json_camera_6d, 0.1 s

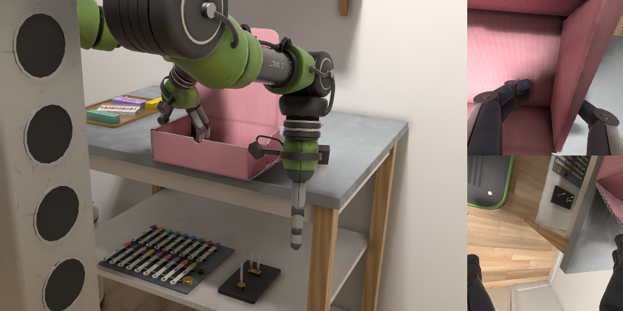R 111 81 969, 2 72 69, 9 -69 72, 126, tips 0 -103 127, 12 101 130, -12 102 129. L -109 -34 1242, 6 88 48, -87 -18 45, 48, tips 0 34 145, 12 -30 146, -12 -32 147. Base. Camera 1170, 2 -94 -34
{"right": {"position": [0.111, 0.081, 0.969], "rotation": [-0.995, -0.049, 0.082, 0.093, -0.690, 0.718], "gripper": 0.126, "thumb": [0.000, -0.103, 0.127], "index": [0.012, 0.101, 0.130], "middle": [-0.012, 0.102, 0.129]}, "left": {"position": [-0.109, -0.034, 1.242], "rotation": [-0.483, 0.447, -0.753, -0.873, -0.185, 0.451], "gripper": 0.048, "thumb": [0.000, 0.034, 0.145], "index": [0.012, -0.030, 0.146], "middle": [-0.012, -0.032, 0.147]}, "base": [0.000, 0.000, 0.000]}

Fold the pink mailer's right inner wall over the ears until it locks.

{"right": {"position": [0.120, 0.053, 0.975], "rotation": [-0.992, 0.024, -0.123, -0.106, -0.693, 0.714], "gripper": 0.126, "thumb": [0.000, -0.103, 0.126], "index": [0.012, 0.106, 0.126], "middle": [-0.012, 0.102, 0.128]}, "left": {"position": [-0.111, -0.027, 1.244], "rotation": [-0.486, 0.447, -0.751, -0.872, -0.197, 0.447], "gripper": 0.053, "thumb": [0.000, 0.034, 0.145], "index": [0.012, -0.040, 0.150], "middle": [-0.012, -0.032, 0.146]}, "base": [0.000, 0.000, 0.000]}
